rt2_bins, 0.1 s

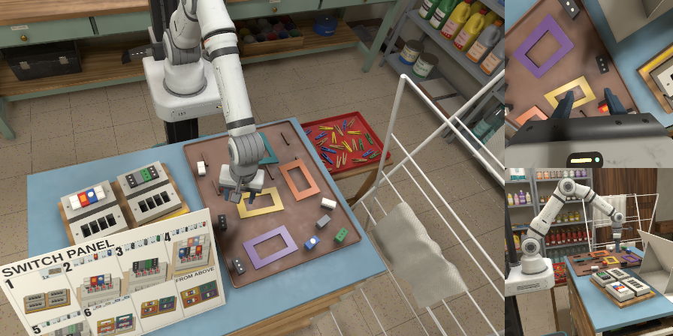R 620 19 963, 0 0 -100, -44 -90 0, 58. Base. Camera 1052 -190 1779, -51 28 -81, 35 93 10

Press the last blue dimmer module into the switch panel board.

0 140 141 127 128 128 143 121 128 128 128
